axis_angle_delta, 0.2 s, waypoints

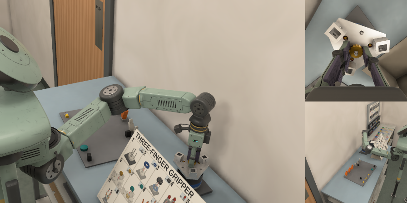R 734 -174 134, 0 0 -100, -73 -68 0, 28. Base. Camera -15 -936 1014, 49 70 -52, 84 -53 9

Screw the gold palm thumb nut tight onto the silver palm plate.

position: 0.1 0.1 0.2; gripper: 4.3
base: 0.0 0.0 0.0
